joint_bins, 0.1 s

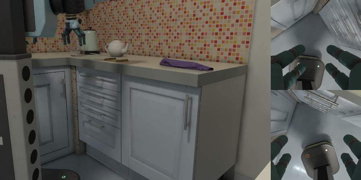R joints 113 39 -108 116 -87 78 3, 446 -116 754, 19 -3 -98, -31 -95 -3, 92, tips 19 -55 131, 19 54 131, -19 54 131, -19 -54 131. L joints 123 56 -120 125 -86 62 -10, 447 154 754, 27 -18 -95, 19 -95 24, 35, tips 19 25 131, 19 -26 131, -19 -26 131, -19 25 131. Torso joints 633. Base. Camera -917 -548 784, 97 5 -22, 5 -100 1

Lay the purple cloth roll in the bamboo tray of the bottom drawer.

129 138 126 134 127 129 133 212 128 128 128 128 128 128 128 128 128 128 128 128 123 122 129 125 123 120 140 78 128 128 128 128 128 128 128 128 128 128 128 128 128 128 128 128
